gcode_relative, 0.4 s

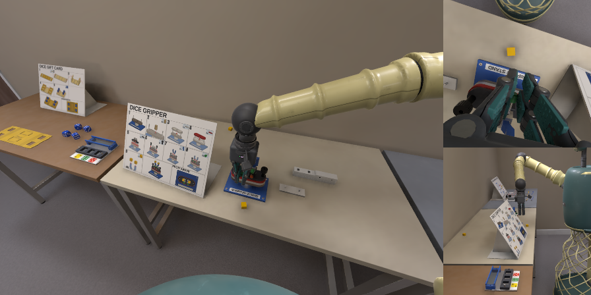R 543 -27 129, 0 0 -100, 22 98 0, 11. Base. Camera 135 7 605, 76 7 -65, 9 -100 0

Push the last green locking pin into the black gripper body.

G91 G1 X9.8 Y-2.8 Z-0.2 A0.0 B0.0 C0.0 S6.9
